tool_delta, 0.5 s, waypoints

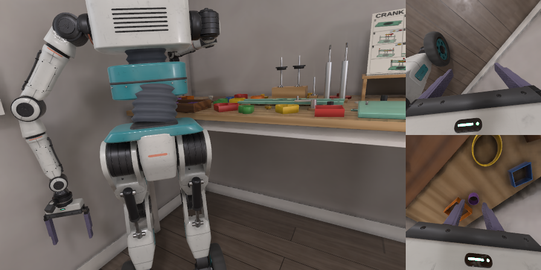R -174 114 1525, -2 97 23, -100 0 -6, 53. L -597 628 807, 0 100 0, -98 0 -20, 128. Base. Camera 988, -2 26 97, 100 7 0

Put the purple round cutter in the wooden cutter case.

R505500524500500500500 L500500500 B500500500
